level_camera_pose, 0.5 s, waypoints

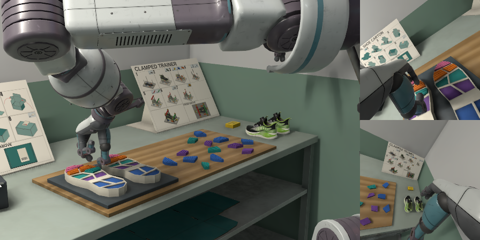R 388 205 1727, 0 100 0, -31 0 95, 119, tips 21 -14 152, 30 130 154, 6 130 155. L -249 468 1351, 0 100 -1, 77 -1 -64, 15, tips 24 -33 133, 25 -84 136, 9 -54 81. Base. Camera 539, 0 24 97, 100 0 0
R597551682500600500469500595119t500500500i500500500m500500500 L438617588500600499577499436015t500500500i500500500m500500500 B500500500

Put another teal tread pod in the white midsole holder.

L476616620500600499562499422020t500503500i499497499m500499511
